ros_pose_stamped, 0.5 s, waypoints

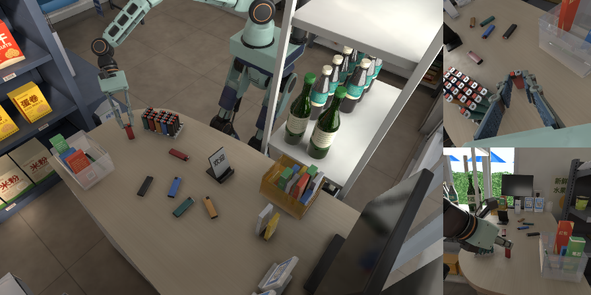R 687 -124 75, 36 68 -64, 88 -47 0, 24. Base. Camera 1054 640 866, -49 -40 -77, -64 77 0
pose: {position: {x: 0.6874, y: -0.1240, z: 0.0750}, orientation: {x: -0.777, y: -0.465, z: -0.363, w: 0.220}}
gripper: {position: 0.0243}
base: {forward: 0.0000, left: 0.0000, turn_left: 0.000}

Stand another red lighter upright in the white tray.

pose: {position: {x: 0.6883, y: -0.1217, z: 0.0764}, orientation: {x: -0.792, y: -0.473, z: -0.328, w: 0.202}}
gripper: {position: 0.0395}
base: {forward: 0.0001, left: 0.0000, turn_left: 0.000}
